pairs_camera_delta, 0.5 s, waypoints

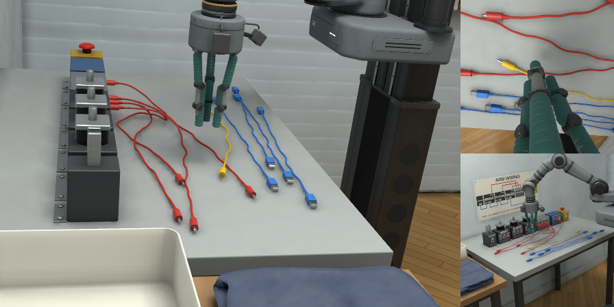R -44 -68 1225, -11 92 38, -92 -24 31, 23. Base. Camera 495, 10 -92 -37

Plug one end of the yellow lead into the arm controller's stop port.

position x=+27 y=+20 z=-46 rotation rx=+0.3 ry=-7.8 rz=-3.6
